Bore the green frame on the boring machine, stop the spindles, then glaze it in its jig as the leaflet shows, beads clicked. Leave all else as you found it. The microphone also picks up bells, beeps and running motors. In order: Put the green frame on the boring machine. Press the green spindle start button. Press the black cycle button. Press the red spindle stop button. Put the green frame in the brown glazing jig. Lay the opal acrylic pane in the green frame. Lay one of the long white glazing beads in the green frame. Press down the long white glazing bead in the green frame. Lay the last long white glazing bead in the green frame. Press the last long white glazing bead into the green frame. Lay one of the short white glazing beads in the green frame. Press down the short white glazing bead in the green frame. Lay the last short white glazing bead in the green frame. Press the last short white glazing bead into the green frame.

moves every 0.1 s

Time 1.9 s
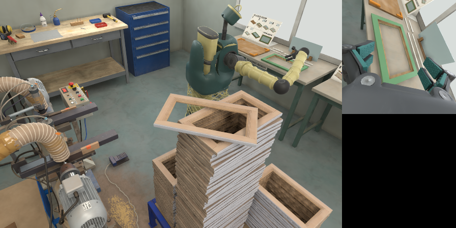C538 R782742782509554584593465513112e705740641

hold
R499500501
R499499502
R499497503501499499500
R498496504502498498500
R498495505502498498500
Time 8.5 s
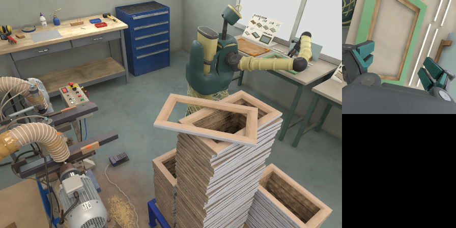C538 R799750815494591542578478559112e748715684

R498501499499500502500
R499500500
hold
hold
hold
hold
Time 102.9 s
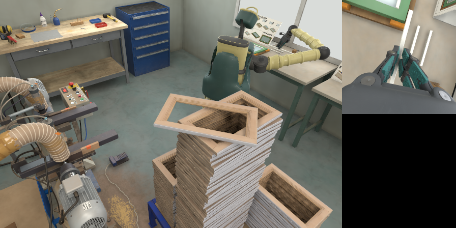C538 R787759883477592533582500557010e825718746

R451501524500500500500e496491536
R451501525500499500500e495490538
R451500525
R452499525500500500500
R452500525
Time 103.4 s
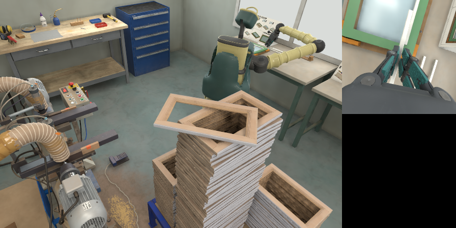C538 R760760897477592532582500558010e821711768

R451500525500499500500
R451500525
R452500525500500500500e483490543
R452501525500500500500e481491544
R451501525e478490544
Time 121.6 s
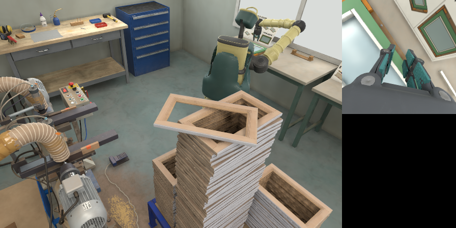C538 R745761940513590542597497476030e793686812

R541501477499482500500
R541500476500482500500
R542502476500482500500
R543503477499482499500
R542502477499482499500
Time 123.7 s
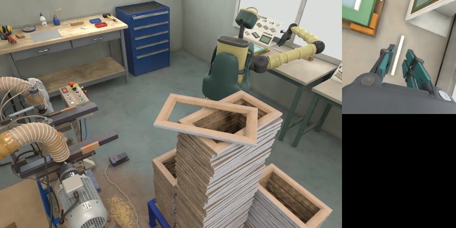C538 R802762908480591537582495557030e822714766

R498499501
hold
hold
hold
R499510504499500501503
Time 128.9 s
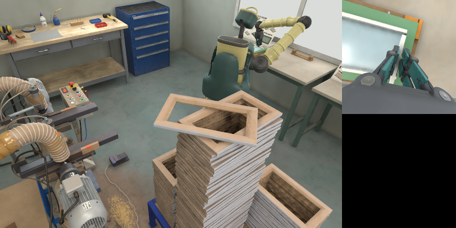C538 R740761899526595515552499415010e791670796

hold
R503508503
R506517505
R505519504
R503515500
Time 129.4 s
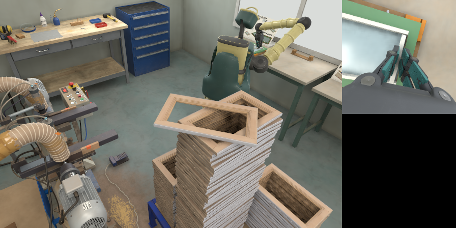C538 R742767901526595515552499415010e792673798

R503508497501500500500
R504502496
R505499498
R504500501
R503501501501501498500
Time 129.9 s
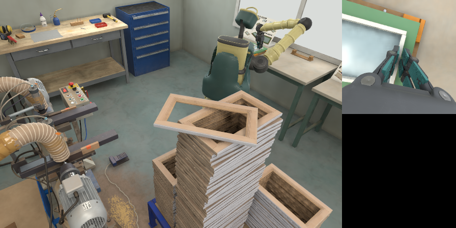C538 R744769900526595516552500415010e793674796

R500502500502501496500
R499502499503500495500
R498503499503500494500
R499503499503501495500
R499502499502500496500
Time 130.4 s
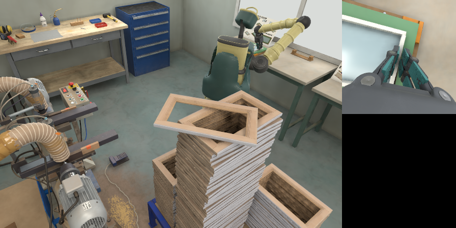C538 R744770900534591521552500415010e790671798

R499501498501497497500
R500500497501495499515
R500499498500496500508
hold
hold
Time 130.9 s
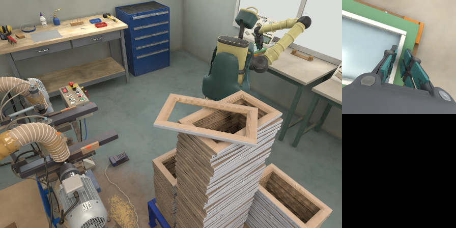C538 R744771899535591524557500418019e791670797

hold
R500495500
R499492501500500500481
R499493501
hold
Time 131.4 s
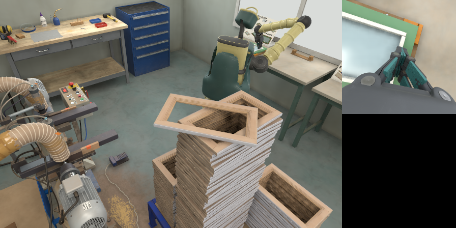C538 R743768899535591524557500418000e790669796

hold
R500501500
R500504500
R500507500
R499508500
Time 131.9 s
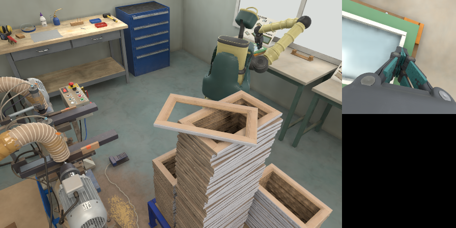C538 R744770899535591524557500418000e790670797

R499508500
hold
hold
R498494500
R496481501500500500540
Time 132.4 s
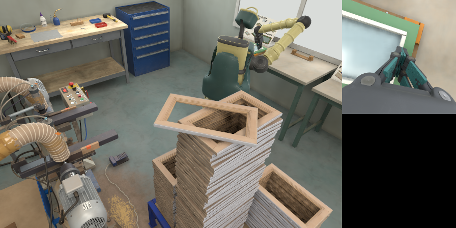C538 R743769899535591524557500418000e790670797

R488466502500500500540e492488495
R478460503500501500540e487485499
R469462505500501500540
R464466506500500500538
R464468506
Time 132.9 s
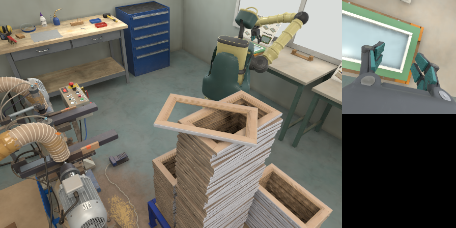C538 R729749901535591524556500417080e782661797

R465469506
R471476504
R479482503
R490491502
R498497501
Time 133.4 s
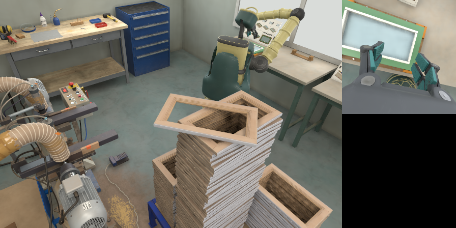C538 R717739903535591524556500417080e773655800

hold
hold
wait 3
R500501500
hold
R500500500
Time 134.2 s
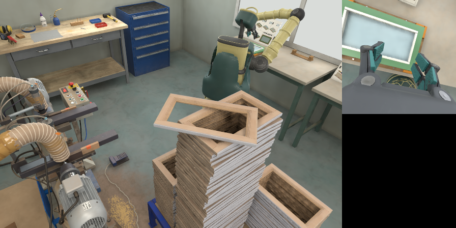C538 R717739903535591524556500417080e773655801

hold
hold
hold
hold
hold
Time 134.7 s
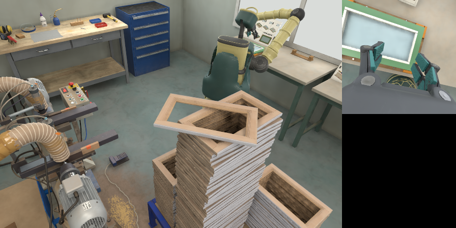C538 R718739903535591524556500417080e773655800

hold
hold
hold
hold
hold
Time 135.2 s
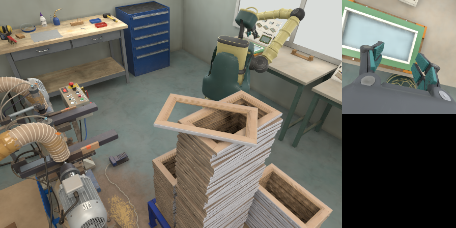C538 R718739903535591524556500417080e773655800

done
